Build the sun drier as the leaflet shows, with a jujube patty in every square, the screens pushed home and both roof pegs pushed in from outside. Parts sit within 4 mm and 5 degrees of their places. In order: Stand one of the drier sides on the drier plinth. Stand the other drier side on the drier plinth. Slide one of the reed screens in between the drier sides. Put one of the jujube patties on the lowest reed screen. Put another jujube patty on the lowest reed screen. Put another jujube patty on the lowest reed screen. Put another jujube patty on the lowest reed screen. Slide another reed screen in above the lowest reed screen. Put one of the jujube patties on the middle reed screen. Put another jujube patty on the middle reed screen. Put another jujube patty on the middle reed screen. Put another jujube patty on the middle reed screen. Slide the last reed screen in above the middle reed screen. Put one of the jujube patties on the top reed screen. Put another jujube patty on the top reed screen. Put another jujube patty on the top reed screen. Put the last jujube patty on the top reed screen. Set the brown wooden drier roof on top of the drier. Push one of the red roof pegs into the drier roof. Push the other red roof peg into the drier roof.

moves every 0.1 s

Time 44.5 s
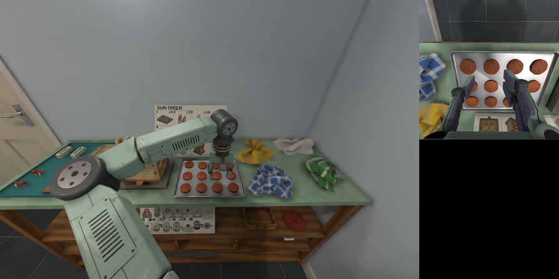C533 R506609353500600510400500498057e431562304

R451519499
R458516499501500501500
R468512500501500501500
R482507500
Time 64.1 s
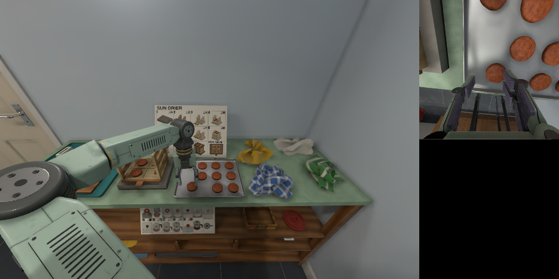C533 R475622355502599488599500517057e424553287

R500518500
R500514500
R500508500
hold
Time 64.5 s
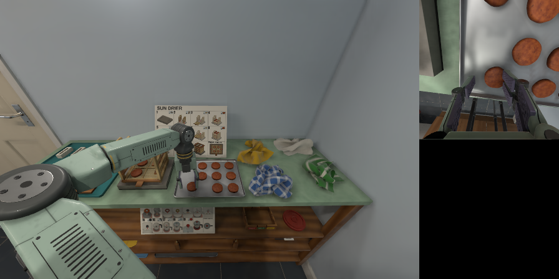C533 R475626356503599489598499519057e423555288

hold
R499491500499499501500
R500481500499497501500
R507488502500495501500
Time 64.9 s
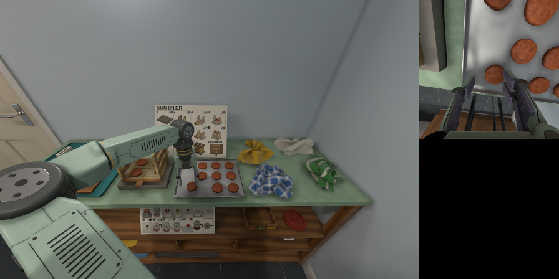C533 R475621356503599488598500522057e424553287

R511504504500493501500
R509515504499495500500
R503517502
R500511500
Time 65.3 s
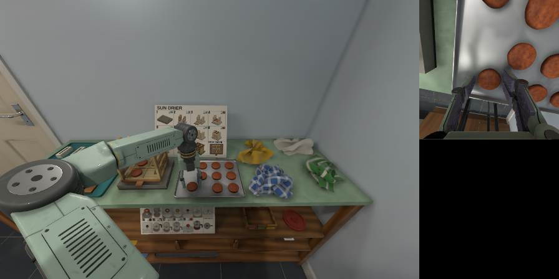C533 R478627357503599488596500527057e425554291

hold
hold
hold
R500500500501500500488
hold
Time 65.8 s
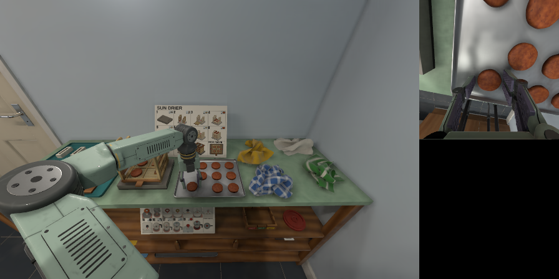C533 R478628357503599489596500527053e425555290

hold
hold
hold
hold
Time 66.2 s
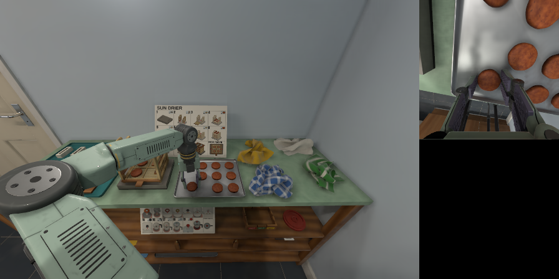C533 R478628357503599489596500527047e425555290

R500493500499498500500
R500480500499495500500
R497468503500491500500e499495495
R489461507501486500500e497499494
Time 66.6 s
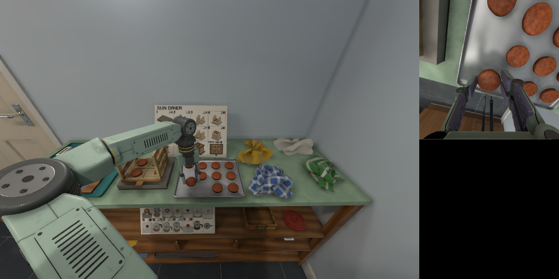C533 R477618358505599489593500536047e425552289

R482459510500483500500e499494494
R478458512499481500500
R479459512499481500500
R478460512500482500500
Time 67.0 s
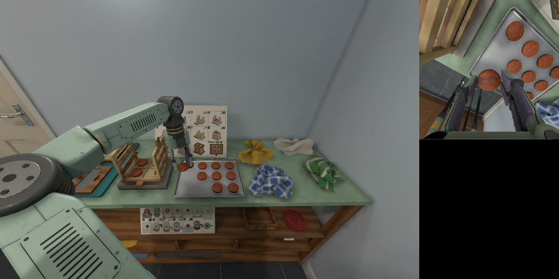C533 R469602362507599490582500558047e426548287

R477459513500481500500
R478459513500481501500e507490502
R478460513500482501500e506496506
R477461514500482500500e508493507
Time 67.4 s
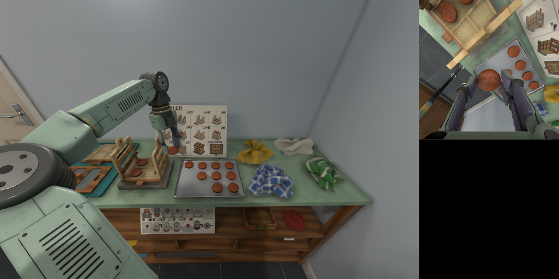C533 R458582368510599493560500580047e428543287

R475462515500482500500
R472465516500481501500
R469472518500481501500
R464480521500482501500
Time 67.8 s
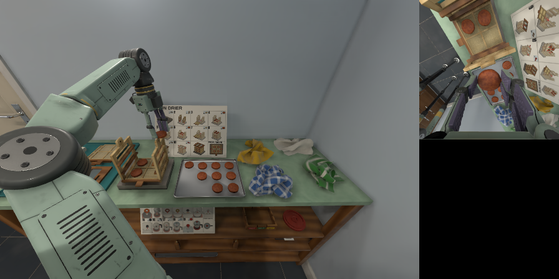C533 R447569374512599495538500593047e434538292

R463495521500482501500
R465512521500481501500
R471529517500481501500
R480541512501482501500
